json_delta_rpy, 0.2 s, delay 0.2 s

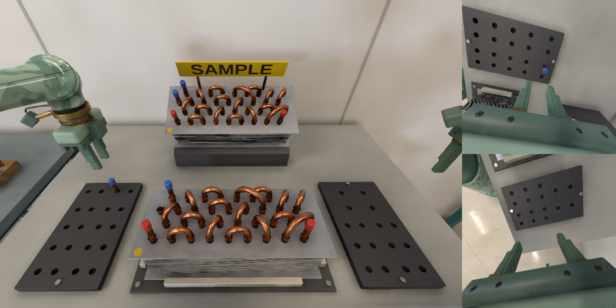R 444 -436 223, -1 0 -100, 100 1 -1, 70. L 573 338 164, 0 -1 -100, 100 1 0, 30. Base. Head 0 41. Camera 174 0 525, 76 0 -65, 0 -100 0

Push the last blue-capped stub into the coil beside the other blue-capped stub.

{"left": {"position": {"x": 3.2, "y": 4.1, "z": -22.6}}}
